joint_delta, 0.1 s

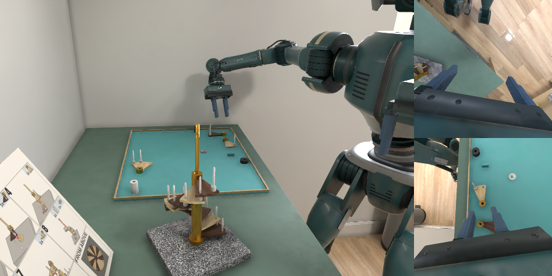R joints 92 125 -105 76 -61 92 -123, 100 -628 114, 17 48 -86, 95 -32 1, 35. L joints 98 47 -75 116 -75 106 -107, 379 174 292, 0 0 -100, 0 100 0, 110. Torso joints 359. Base. Camera 936 307 504, -59 -72 -37, -78 62 2

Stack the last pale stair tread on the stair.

R500497492479500501488500 L499500500500500500500500 B500500500
